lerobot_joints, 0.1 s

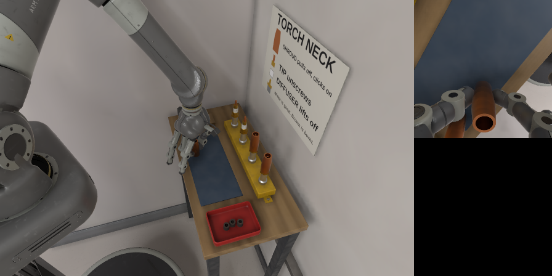R joints -40 58 -41 117 61 41 114, 511 33 915, -1 0 -100, -100 -4 1, 20, tips 0 -23 175, 30 95 176, 0 21 177, -30 95 176. Torso joints 938. Base. Camera 126 -442 1611, 47 50 -73, 71 -71 -3
{"j1.pos": -39.7, "j2.pos": 57.6, "j3.pos": -40.5, "j4.pos": 117.5, "j5.pos": 60.5, "j6.pos": 41.3, "j7.pos": 114.3, "grip.pos": 13, "thumb_x.pos": 0.0, "thumb_y.pos": -23.0, "thumb_z.pos": 174.7, "index_x.pos": 30.3, "index_y.pos": 94.6, "index_z.pos": 176.2, "middle_x.pos": 0.0, "middle_y.pos": 20.7, "middle_z.pos": 177.1, "ring_x.pos": -30.3, "ring_y.pos": 94.9, "ring_z.pos": 176.0, "t1.pos": 937.7, "forward.pos": 0.0, "left.pos": 0.0, "turn_left.pos": 0.0}

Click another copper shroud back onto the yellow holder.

{"j1.pos": -39.7, "j2.pos": 55.7, "j3.pos": -44.6, "j4.pos": 114.6, "j5.pos": 52.6, "j6.pos": 46.6, "j7.pos": 117.3, "grip.pos": 4, "thumb_x.pos": 0.0, "thumb_y.pos": 1.3, "thumb_z.pos": 163.5, "index_x.pos": 30.3, "index_y.pos": 94.5, "index_z.pos": 176.2, "middle_x.pos": 0.0, "middle_y.pos": -16.8, "middle_z.pos": 157.4, "ring_x.pos": -30.3, "ring_y.pos": 94.6, "ring_z.pos": 176.1, "t1.pos": 937.7, "forward.pos": -0.1, "left.pos": 0.0, "turn_left.pos": 0.0}
